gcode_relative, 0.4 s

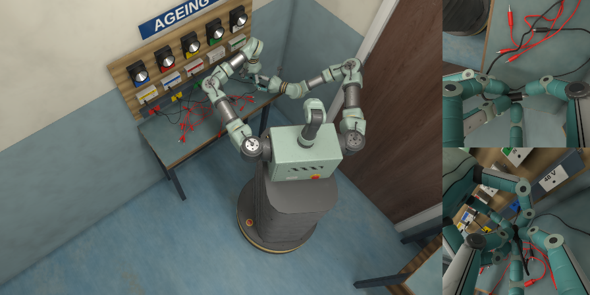R 534 136 960, 51 85 -14, 11 -22 -97, 7, tips 0 -12 147, 10 6 147, -8 6 147. L 543 158 955, 0 0 -100, 17 99 0, 32, tips 0 23 132, 23 -14 133, -20 -11 132. Base. Camera -546 346 2298, 45 0 -89, -6 -100 -3

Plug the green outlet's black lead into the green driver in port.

T1 G91 G1 X0.0 Y0.0 Z0.0 A0.0 B0.0 C0.0 S0.0
T2 G91 G1 X5.0 Y13.5 Z27.5 A0.0 B0.0 C0.0 S30.4
T2 M100 (index) -3.5 2.4 -0.5
